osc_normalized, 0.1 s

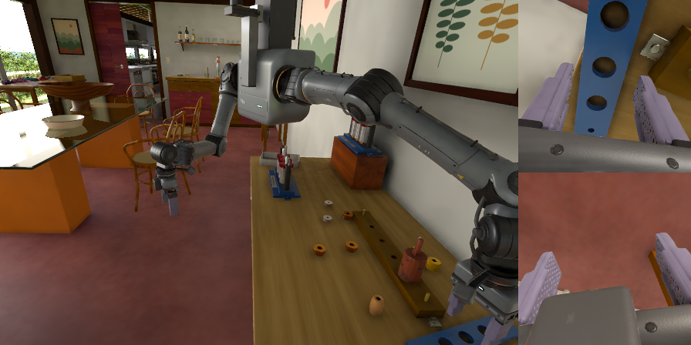R 461 42 783, 0 0 -100, 0 -100 0, 94. L 111 870 848, -8 3 -100, -29 -96 0, 59. Base. Camera 659 936 1303, -51 -76 -40, -84 54 4

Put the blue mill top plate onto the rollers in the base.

[0.000, 0.000, 0.000, 0.000, 0.000, 0.000, -1.00, 0.000, 0.000, -0.059, 0.000, 0.000, 0.000, -0.25, 0.000, 0.000, 0.000]
